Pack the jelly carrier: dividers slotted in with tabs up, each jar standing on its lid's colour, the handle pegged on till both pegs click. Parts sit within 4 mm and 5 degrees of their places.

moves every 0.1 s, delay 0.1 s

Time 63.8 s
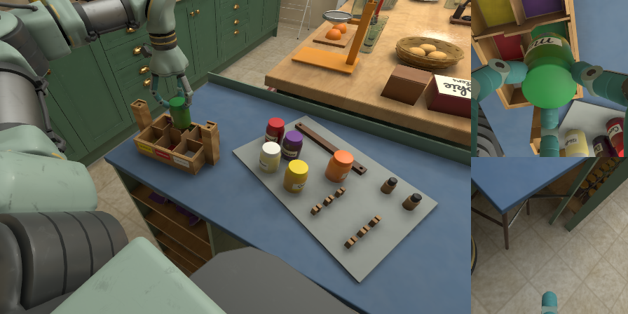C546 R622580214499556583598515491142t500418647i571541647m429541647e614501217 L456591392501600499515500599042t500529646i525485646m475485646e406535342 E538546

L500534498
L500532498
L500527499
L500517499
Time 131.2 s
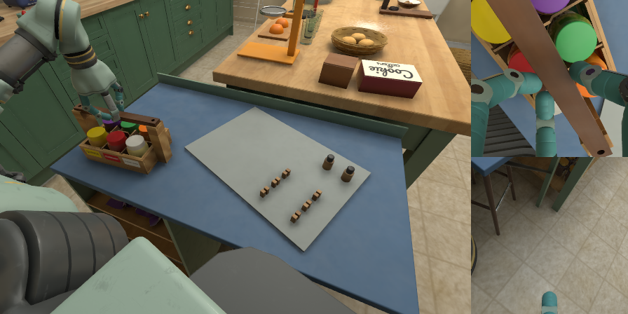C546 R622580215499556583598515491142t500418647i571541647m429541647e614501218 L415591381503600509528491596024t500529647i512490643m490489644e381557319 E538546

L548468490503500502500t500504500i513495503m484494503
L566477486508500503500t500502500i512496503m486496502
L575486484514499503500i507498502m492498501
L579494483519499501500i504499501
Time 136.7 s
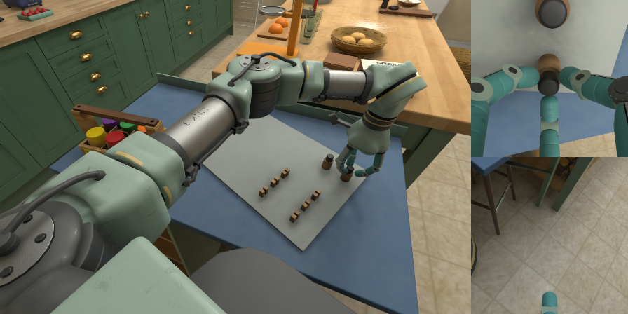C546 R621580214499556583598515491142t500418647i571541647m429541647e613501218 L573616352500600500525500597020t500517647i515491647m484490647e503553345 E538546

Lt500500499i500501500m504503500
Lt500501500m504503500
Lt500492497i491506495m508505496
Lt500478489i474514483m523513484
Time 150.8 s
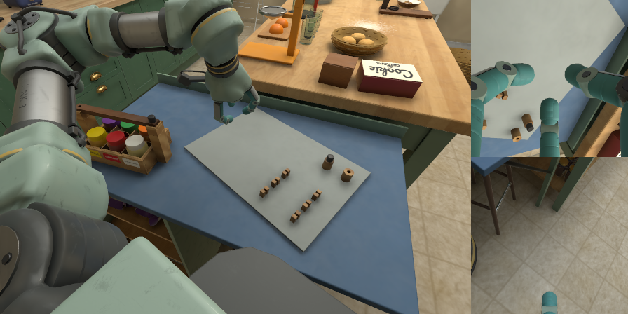C546 R622580215499556583598515491142t500418647i571541647m429541647e614501218 L503581369519589541460469586032t500524646i521488647m479488646e425537353 E538546

L578499492499502490500e562500517
L578498492496503493500e567499513
L578499493493503496500e572497508
L578500493487502502500e581497503
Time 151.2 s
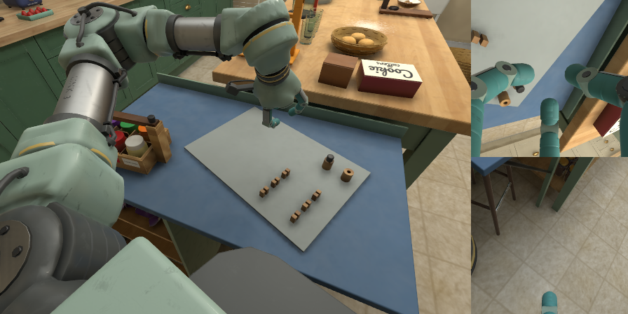C546 R622580214499556583598515491142t500418647i571541647m429541647e614501218 L531581366529587539459475588032t500524646i521488647m479488646e448537357 E538546

L577505494483501507500
L569520495479501513500
L557537496479501517500
L537553498480500518500
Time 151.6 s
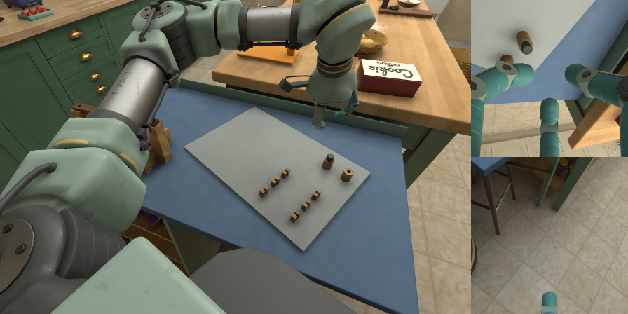C546 R622580214499556583598515491142t500418647i571541647m429541647e613501218 L554584363523594523462487591032t500524646i521488647m479488646e470536356 E538546

L520559500483500517500
L506552501489500512500
L500539501494500507500
L498521500
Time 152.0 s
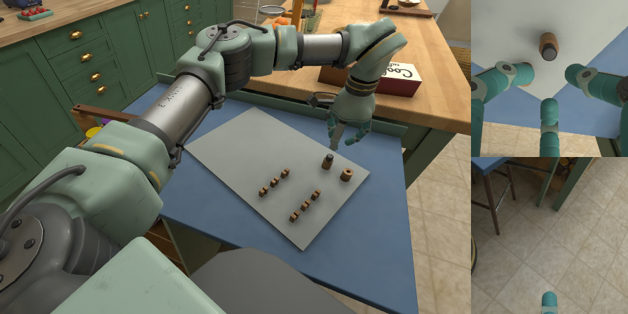C546 R621580214499556583598515491142t500418647i571541647m429541647e613501217 L563603362502600502464499593032t500524646i521488647m479488646e491544350 E538546

L498509500
L498502499500500500500
hold
hold
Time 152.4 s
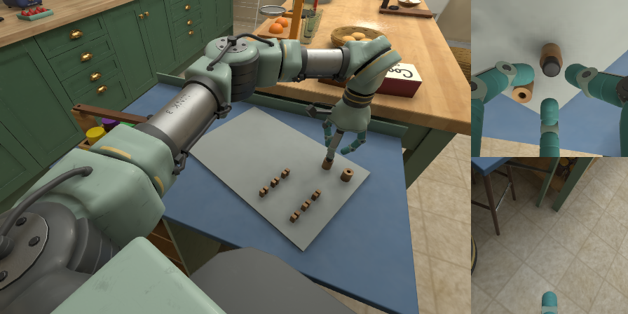C546 R621580214499556583598515491142t500418647i571541647m429541647e613501217 L563609362500600500464500593032t500524646i521488647m479488646e493547350 E538546

L499498500
hold
L499502500
L498509500
L498516500
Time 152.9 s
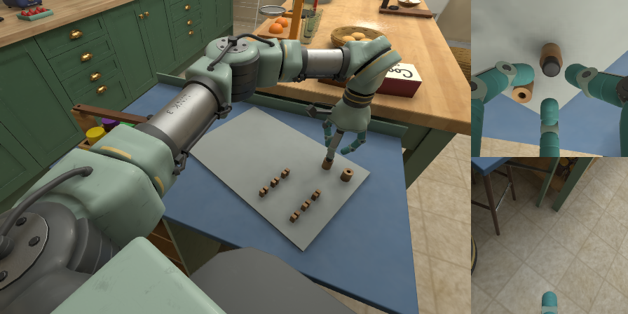C546 R621580214499556583598515491142t500418647i571541647m429541647e613501217 L563609362500600500464500593032t500524646i521488647m479488646e494547350 E538546

L498518500
L498515500
L498509500
hold
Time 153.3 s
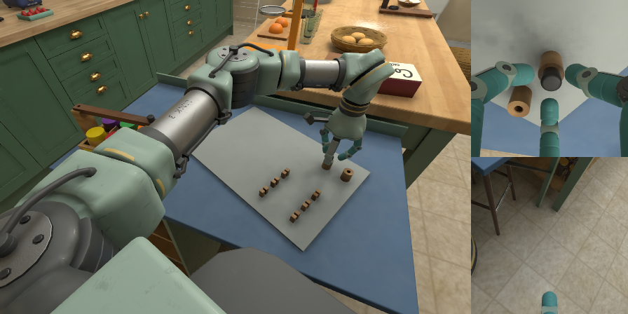C546 R621580214499556583598515491142t500418647i571541647m429541647e613501217 L563616362500600500464500593032t500524646i521488647m479488646e493551350 E538546

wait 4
L498499500
hold
hold
L498499500t500496500i496502500m504502500
hold
Lt500496500i496502500
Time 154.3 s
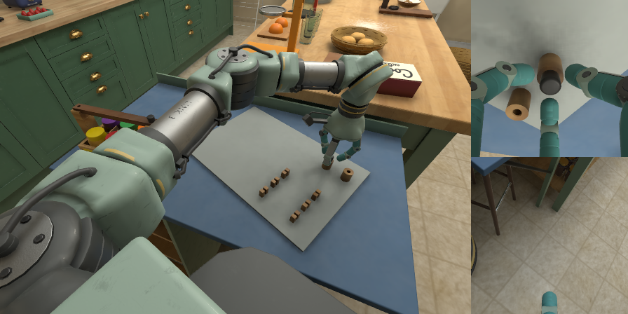C546 R621580214499556583598515491142t500418647i571541647m429541647e613501217 L563616362500600500464500593031t500524646i520488647m480488646e493551350 E538546

Lt500496500i496503500m504502500
Lt500496500i496503500m504502500
Lt500496500i496503500m504502500
Lt500496500i495502500m504502500
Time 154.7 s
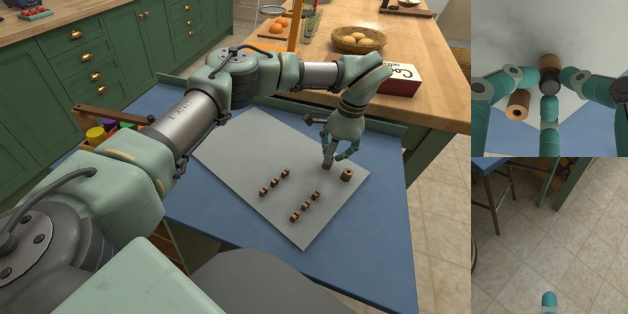C546 R621580214499556583598515491142t500418647i571541647m429541647e613501217 L563616363500600500464500593018t500518646i515492647m485491646e493551350 E538546

Lt500501500i499500500m504502500
Lt500495498i492505496m507504497
Lt500481489i475514482m523514483
Lt500473484i468518474m530518475
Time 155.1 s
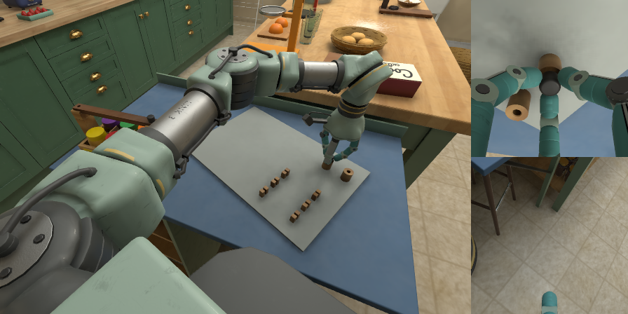C546 R621580214499556583598515491142t500418647i571541647m429541647e613501217 L563616363500600500464500593015t500517646i514493647m487493647e493551350 E538546

hold
L498493499i471517476m529516477
L498482499t500476485i471518476
L496466499
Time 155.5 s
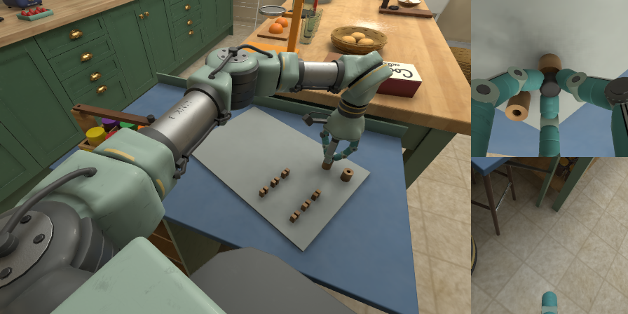C546 R621580214499556583598515491142t500418647i571541647m429541647e613501217 L563615362500600500464500593012t500515646i512493646m488493646e493550350 E538546

L491450499
L477446496500499500500
L455456493
L436472490499498500500
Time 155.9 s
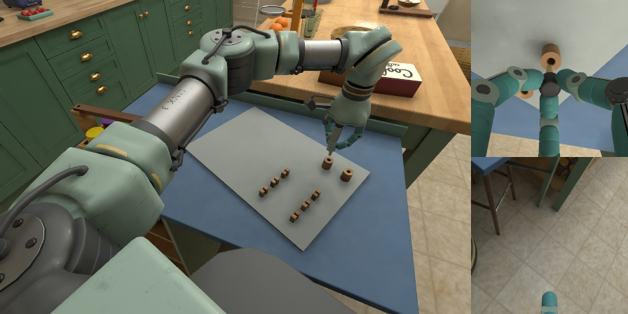C546 R621580214499556583598515491142t500418647i571541647m429541647e613501217 L560602362500600500463500593012t500515645i512493646m488493646e490542351 E538546

L424484489499498500500t500473483i468520472m532519472
L422489488499497500500t500470479i465522466m535521467
L422491487t500468476i462523461m537522462
L422492487500498500500
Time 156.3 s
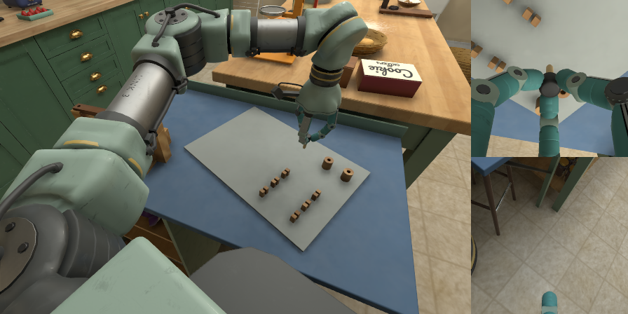C546 R621580214499556583598515491142t500418647i571541647m429541647e614501217 L535594358501600500461500592012t500515645i512493646m489493645e461538357 E538546

L422492487500498501500t500468477i462523462
L421492489
L421491491499497501500
L421491493
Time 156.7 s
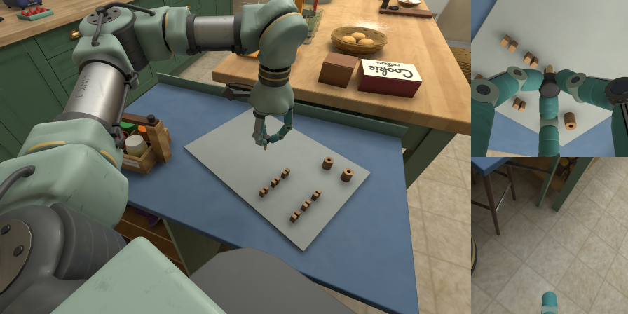C546 R622580214499556583598515491142t500418647i571541647m429541647e614501217 L512592355500600501459500591012t500514645i512493645m489493645e441538356 E538546

L422491495499497500500
L422491497
L422491499500498501500
L422490502500498501500
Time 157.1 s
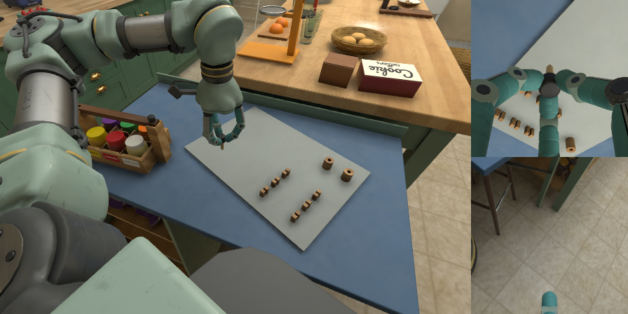C546 R622580214499556583598515491142t500418647i571541647m429541647e614501218 L485589354501600500456500590012t500514645i512493645m489493645e415540348 E538546

L423490505500497501500
L423489508
L424489512500498501500
L424489515500498501500
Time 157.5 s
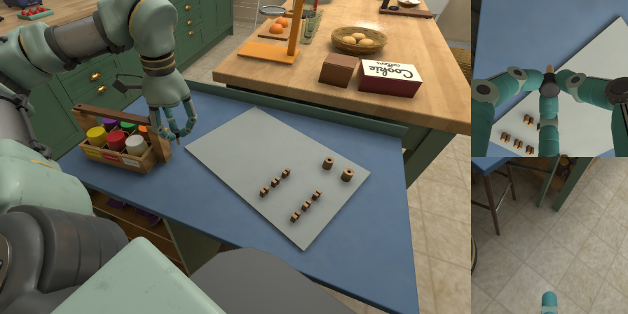C546 R622580215499556583598515491142t500418647i571541647m429541647e614501218 L458586356501600500454500589012t500514645i512493645m489493645e394546335 E538546

L426489519500498501500
Re500500502 L427488522500497500500e477509471
Re500499502 L428488526e482497475
Re500500500 L428488530500498501500i463524462m537523463e486487480
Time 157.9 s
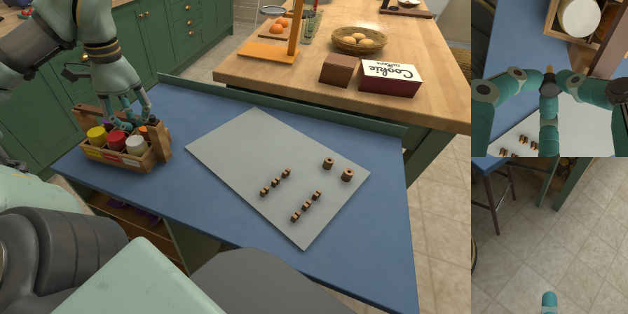C546 R622580215499556583598515491142t500418647i571541647m429541647e614501218 L433583362501600500452501588012t500514645i512493645m489493645e383553323 E538546

Re500500500 L430489535500498502500e492481488
Re500500502 L434492539e499479497
L439494543501498501500e506481506
L444497543501498501500e512485516
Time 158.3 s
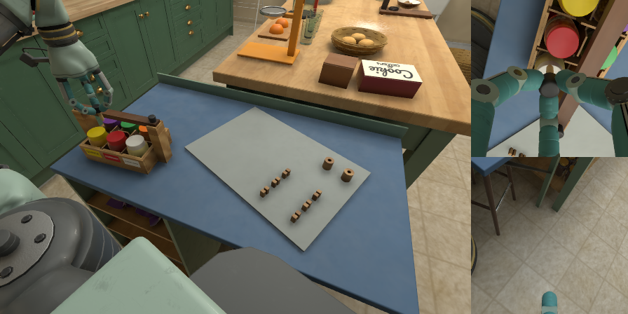C546 R622580215499556583598515491142t500418647i571541647m429541647e614501218 L407579375501600499449501586012t500514645i512493645m489493645e379546317 E538546

L452498540e516491521
L459499536501499501500
L468503528
L477510520500499500500
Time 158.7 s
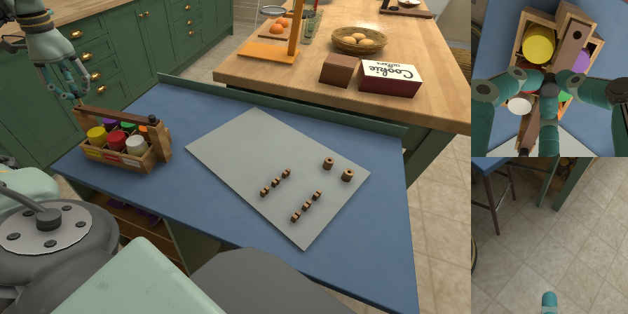C546 R622580215499556583598515491142t500418647i571541647m429541647e614501218 L391578387500600499448501585012t500514645i512493645m489493645e383544322 E538546

L487513511
L494509505t500470480i464524466m535522466
Lt500475485i470521474m530519474
L500499499501500501500t500477487i472520477m528518477
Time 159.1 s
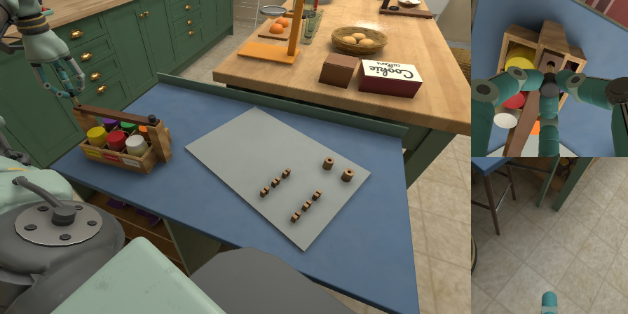C546 R622580215499557583598515491142t500418647i571541647m429541647e614501217 L385582393501600499447501585012t500514645i512493646m489493645e387547327 E538546

Lt500477486
hold
hold
L502501498501500500500
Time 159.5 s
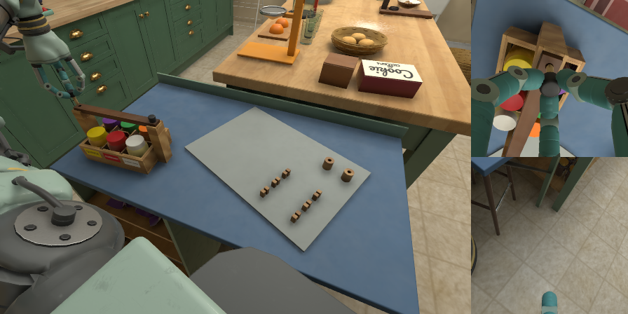C546 R622580215499556583598515491142t500418647i571541647m429541647e614501218 L385582393500600500447500585012t500515646i512493646m489493645e386547327 E538546

L503504497
L503507497501500499500
L502508497
L501509498
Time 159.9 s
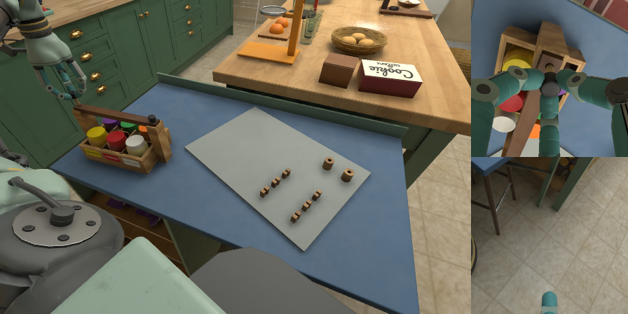C546 R622580215499556583598515491142t500418647i571541647m429541647e614501218 L386584393500600501447500585012t500515646i512493646m489493645e385546325 E538546

L500508498
L500505498
Lt500473482i468521472m531520472
Lt500470479i465522467m534521467
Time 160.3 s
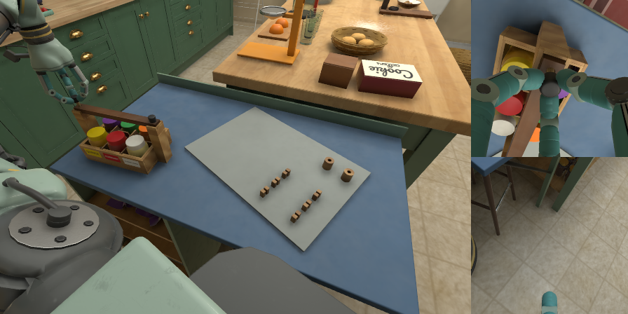C546 R622580215499556583598515491142t500418647i571541647m429541647e614501218 L386586393501600501447499585012t500515646i512494646m489493645e384545324 E538546

L501501499500500500500t500467476i463524462m536523462
hold
Lm536523463
Lt500475484i470520474m529519475
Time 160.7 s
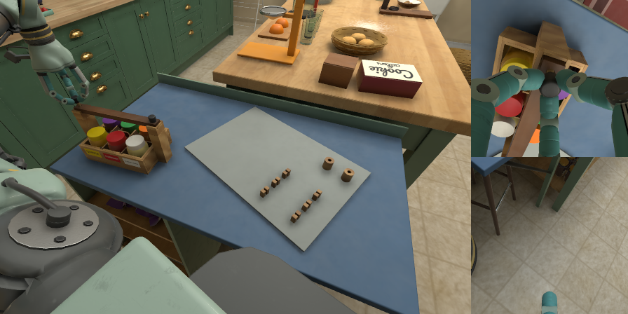C546 R622580215499556583598515491142t500418647i571541647m429541647e614501218 L386587393500600501447499585012t500515645i512494645m489493645e384545324 E538546

Lt500491496i488508494m511507494
L501499499t500501500i501500500m499500500
L501497499t500502500i502499500m498499500
L500496499t500502500i502498500m498498500
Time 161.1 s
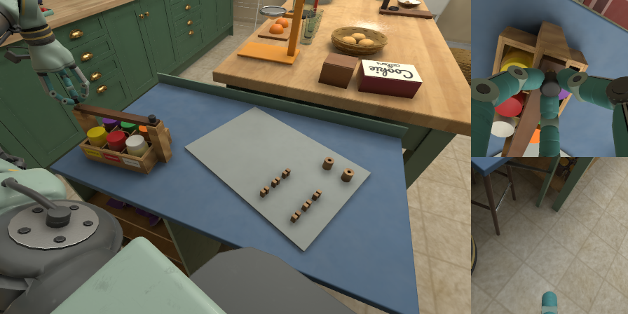C546 R622580215499556583598515491142t500418647i571541647m429541647e614501218 L386586393501600501447499585015t500517646i514493646m487493646e384545324 E538546

L499491499
L499486499t500501499
L499484499499500501500e508502509
L499486499t500501500i502499500m498499500e508503509
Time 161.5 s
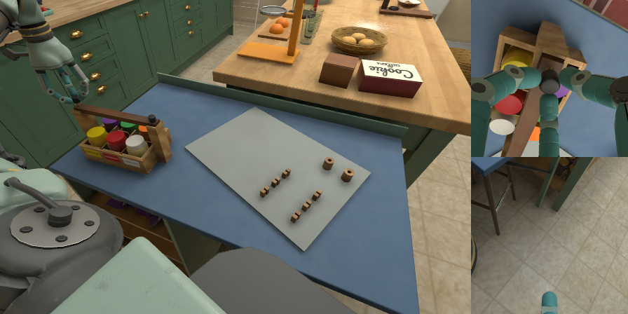C546 R622580215499556583598515491142t500418647i571541647m429541647e614501218 L386584393501600501447500585019t500519645i515491646m486491646e385546325 E538546

L500491499499500500500t500501501m497499500e506502507
Lt500501501i503499500
Lt500501501i502499500m498499501
Lm498499501
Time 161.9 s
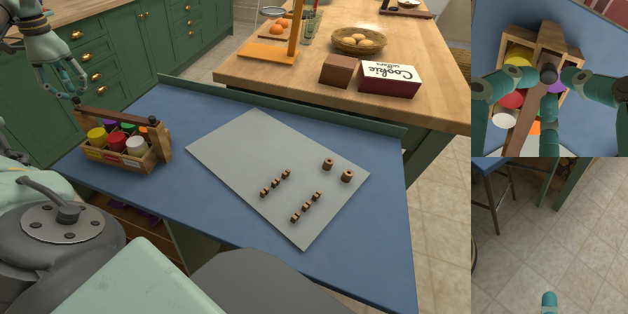C546 R622581215499556583598515491142t500418647i571541647m429541647e615502218 L385582393500600500447500585023t500520646i517491646m484490646e386547327 E538546

hold
Lt500501500
hold
L501499497
hold
L501499496
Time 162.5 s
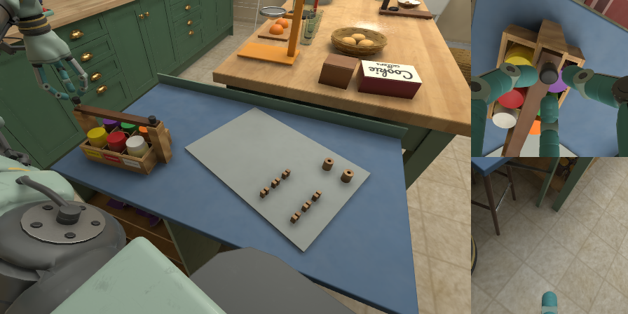C546 R622581215499556583598515491142t500418647i571541647m429541647e615502218 L386582393500600500447500585026t500521646i518490646m482489647e386547327 E538546

L501498497
hold
hold
hold
L500499498t500496500i496502500m504503500
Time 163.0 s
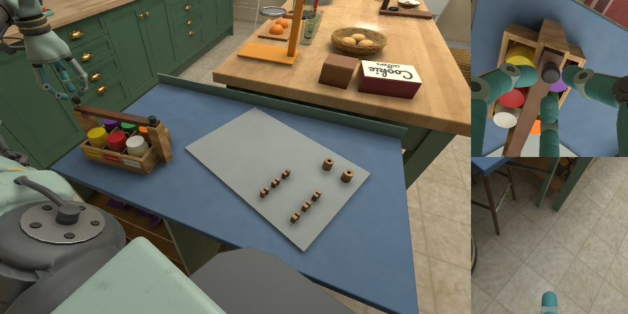C546 R622581215499556583598515491142t500418647i571541647m429541647e615502218 L386582393500600500447500585026t500521646i518490646m482489647e386546326 E538546

hold
Lt500496500m504503500
Lt500496500i496502500m505502500
Lt500496500i496502500m505502500
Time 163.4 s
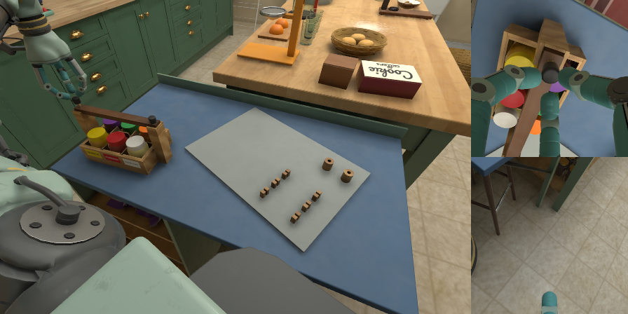C546 R622581215499556583598515491142t500418647i571541647m429541647e615502218 L386582393500600500447500585017t500517646i515492646m486492647e386546326 E538546

Lt500496500m505502500
Lt500496500i496502500m505503500
Lt500496500i496502500m505503500
Lt500496500i496502500m505503499
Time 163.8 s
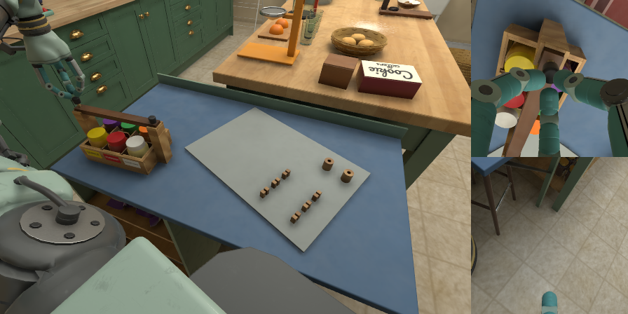C546 R622581215499556583598515491142t500418647i571541647m429541647e615502218 L386582393500600500447500585006t500512646i510494646m492495647e386546326 E538546

Lt500496500i496502500m505503499
Lt500496500i496502500m503502500
Lt500495500i496503500
L500500498t500497499i496502498m504503498
